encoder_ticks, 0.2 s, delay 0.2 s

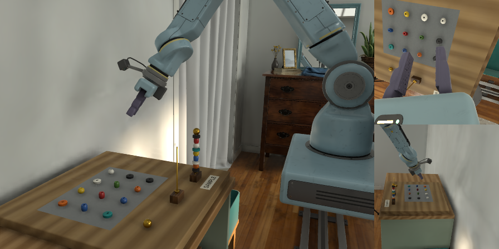R joints 2 32 24 118 -70 2 -116, 570 185 962, 45 31 -83, 37 -92 -14, 36. Torso joints 529. Base. Camera 135 881 1144, 36 -89 -26, -92 -38 1
2071,2407,2322,3390,1252,2074,728,36,529,0,0,2048

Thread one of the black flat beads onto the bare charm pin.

1934,2406,2165,3376,1231,1982,668,36,529,0,0,2048
